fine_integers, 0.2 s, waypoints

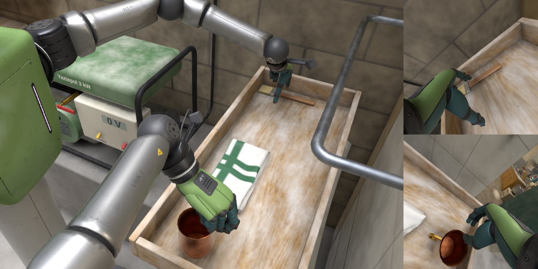R 519 -17 1045, 0 -1 -100, 98 -21 0, 27, tips 15 26 125, 24 68 126, 6 68 125, -10 40 66, -21 39 60. L 613 589 970, 0 -1 -100, -22 -98 1, 96, tips 15 12 123, 23 -102 126, 6 -106 125, -10 -40 66, -22 -39 60. Camera 591 -405 1627, -19 72 -67, 97 26 1
51875,-1750,104478,24442,19696,-78,2696,1512,2608,12451,2358,6820,12557,593,6790,12549,-992,4009,6615,-2131,3903,5971,61259,58917,97029,31140,-3389,29,9600,1490,1232,12266,2323,-10164,12560,611,-10631,12512,-959,-4024,6613,-2160,-3940,5975

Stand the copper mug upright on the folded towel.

51902,-1845,103178,24449,19694,-56,2679,1530,2611,12455,2376,6800,12616,591,6796,12554,-996,4010,6658,-2076,3907,5913,61618,59946,95429,31183,-3403,109,9600,1490,1271,12344,2349,-10496,12450,612,-10611,12515,-960,-4024,6620,-2135,-3938,5907
